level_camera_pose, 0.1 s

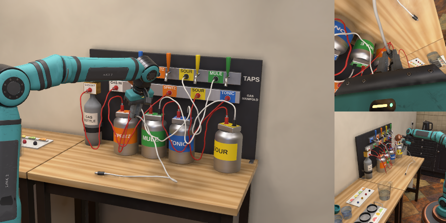R -124 458 1770, -21 91 37, -80 6 -60, 14. Camera 1493, 1 24 97, 100 -3 0
R469615693479591537420506440014

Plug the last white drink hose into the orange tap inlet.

R471608702488590543411509456000
